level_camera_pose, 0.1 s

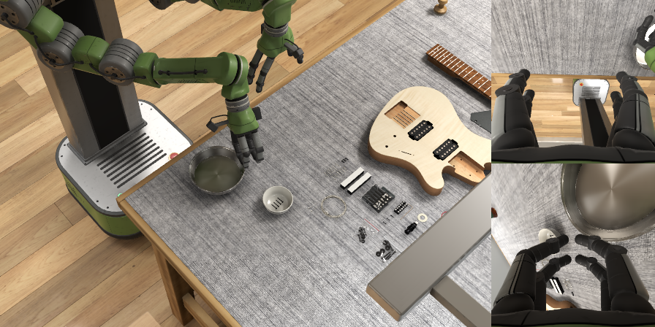R -18 1446 987, 18 85 -49, -33 52 79, 8, tips 18 -14 144, 18 11 144, -18 11 144, -18 -11 143. L 50 1331 1197, 0 100 0, -75 0 -66, 126, tips 18 74 147, 18 -74 147, -18 -74 147, -18 74 147. Camera 1523, -2 83 56, 100 2 0
R495861497518585451467552579008t500500500i500500500m500500500r500500500 L513833549500600500425500434126t500500500i500500500m500500500r500500500

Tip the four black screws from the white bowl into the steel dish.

R503861489525586456458551575022t500494502i500509503m500508503r500492503
